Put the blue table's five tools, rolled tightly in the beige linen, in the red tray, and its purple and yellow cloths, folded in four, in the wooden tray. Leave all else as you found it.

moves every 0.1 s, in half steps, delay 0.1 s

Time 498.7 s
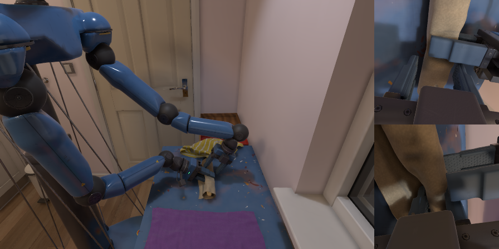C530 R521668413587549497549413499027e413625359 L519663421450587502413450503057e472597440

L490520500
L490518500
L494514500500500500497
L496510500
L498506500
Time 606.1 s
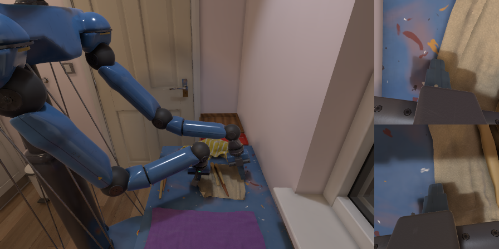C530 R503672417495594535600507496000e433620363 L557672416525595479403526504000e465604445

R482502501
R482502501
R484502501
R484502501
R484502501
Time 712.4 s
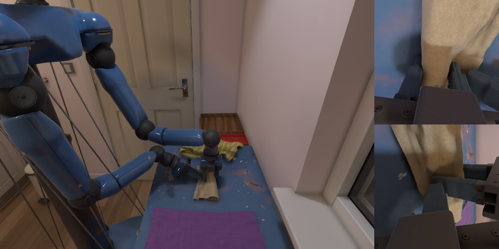C530 R508669415583556494556417496000e410626357 L519672415499600500400499508041e445617442

R500512500
R500514500
R500512500
R500508500
hold
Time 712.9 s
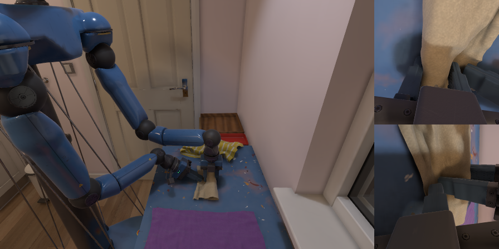C530 R508671415583555494555417496000e410626358 L519672415500600500400500508041e445617442

hold
L504500500
L506500500
L506500500
L506500500
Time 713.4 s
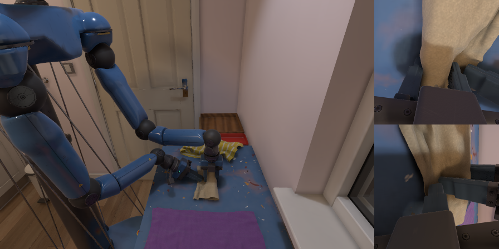C530 R508671415583555494555416496000e410626358 L520672414499600501400499508041e445617442

L508498500498500498500
L510498500
L510498500
L512498497
L514498497
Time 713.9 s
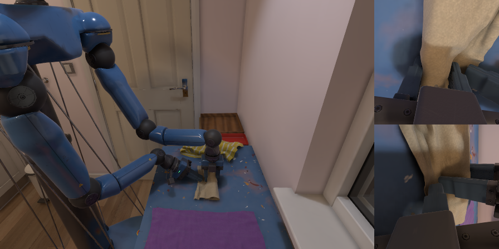C530 R509671415583555494555416496000e410626358 L520673415499600500400499508042e446617442

hold
L510496500
hold
hold
hold
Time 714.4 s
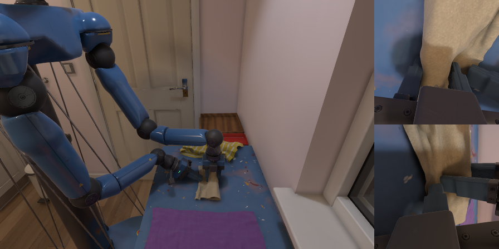C530 R509671415584555494554416496000e410626358 L521672414499600500400499508042e447616442

hold
hold
hold
hold
hold
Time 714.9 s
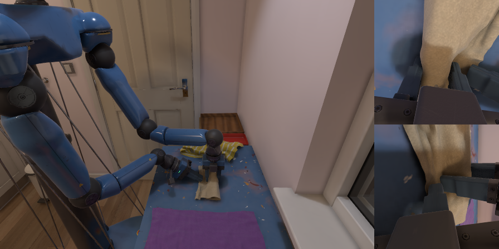C530 R509671415584555494554416495000e410626358 L521672414499600500400499508042e447616442

L504498498
L500498498
L498500500
hold
R496502498
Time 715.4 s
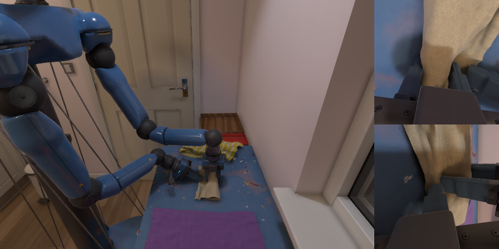C530 R509671415583555494555416495000e410626358 L521672414500600500400500508041e446617442

R494496498 L500498500500500500503
R494490498
R494484498500500502500 L500498498500500500505
R486478499500500504500
R478476495500500508500
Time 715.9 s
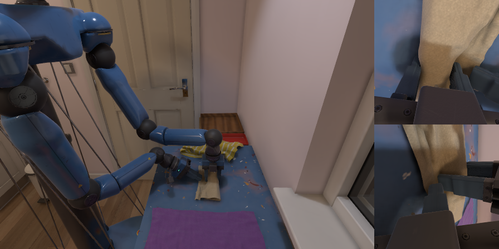C530 R507669415582556494556417496000e409626356 L521672414500600500400500508046e446617442

R474478491500500510500
R475480485500500510507 L500500500500500500503
R485484479501500518500
R493490470501502526510 L500498500
R496492464501502530500 L500496500
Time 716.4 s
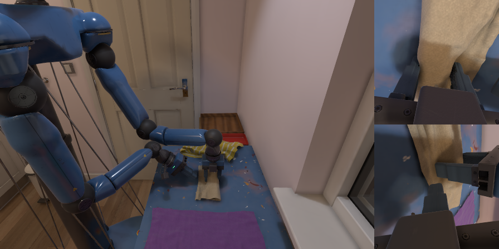C530 R501663411574567494567426495000e406626353 L521672414500600500400500508049e446617442

R496492458503500530507 L500494500500500500503
R496492454503500530500 L500494500
R494494454501500530505 L500492500
R496496460501500530500 L500484500
R497500466501500530500 L498476500
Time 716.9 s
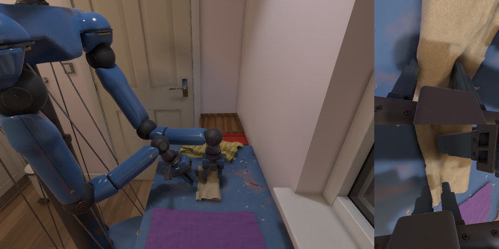C530 R500661399551586496585448494018e409626353 L521670414500600500400500508052e446616442

R499502474503502532500 L500470500
R499504478503504532504 L500466500
R501504480501504532500 L500466500
R503504484501502532500 L498474502500500500496
R505506488503502534500 L495482514500498498500
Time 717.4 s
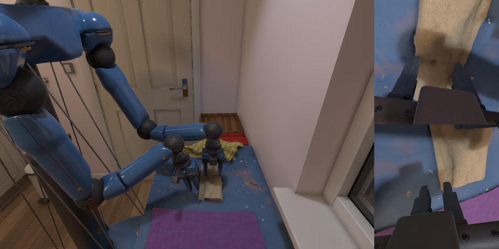C530 R500662392523597498597477491022e420625357 L521661414500600500400500508052e447616442

R506506490503504532500 L491488526500498498496
R504502494501502518500 L486492543500498498500
L480494555500496496500
L476496555502496496496
L476496551
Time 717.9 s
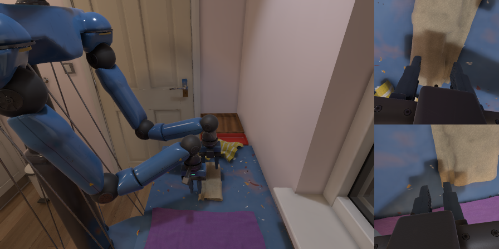C530 R501663390505600499599495489022e427623359 L517659426503600500400503505044e440620447

L480500541500498498496
L483504533
L485508529500500500496
L485512525
L483514521500500498496
